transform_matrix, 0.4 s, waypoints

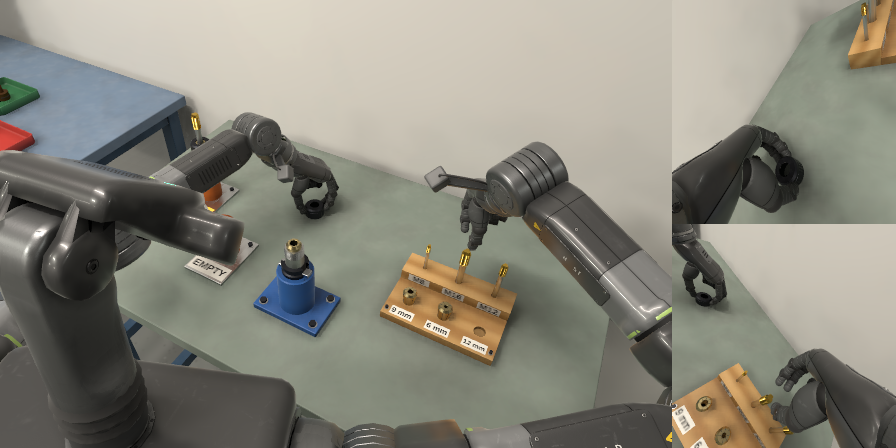R 491 -359 159, 0 0 -100, 100 0 0, 23, tips 15 28 124, 24 65 125, 6 65 125, -10 40 66, -21 39 59. L 673 -68 26, -1 0 -100, -52 85 0, 34, tips 15 -23 124, 24 -71 125, 6 -72 125, -10 -40 61, -21 -40 56. Camera -98 -203 710, 72 8 -69, 13 -99 2
right matrix: -0.002 1.000 -0.003 0.491 1.000 0.002 0.005 -0.359 0.005 -0.003 -1.000 0.159; gripper: 0.023; thumb: 0.015 0.028 0.124; index: 0.024 0.065 0.125; middle: 0.006 0.065 0.125; ring: -0.010 0.040 0.066; little: -0.021 0.039 0.059
left matrix: -0.855 -0.519 -0.006 0.673 -0.519 0.855 0.000 -0.068 0.005 0.003 -1.000 0.026; gripper: 0.034; thumb: 0.015 -0.023 0.124; index: 0.024 -0.071 0.125; middle: 0.006 -0.072 0.125; ring: -0.010 -0.040 0.061; little: -0.021 -0.040 0.056

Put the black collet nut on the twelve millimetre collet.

right index: 0.023 0.065 0.125; ring: -0.010 0.039 0.065
left matrix: -0.709 -0.705 -0.006 0.660 -0.705 0.709 0.001 -0.069 0.003 0.005 -1.000 0.109; gripper: 0.019; thumb: 0.017 -0.045 0.118; index: 0.022 -0.058 0.123; middle: 0.006 -0.061 0.122; ring: -0.010 -0.040 0.058; little: -0.021 -0.040 0.053
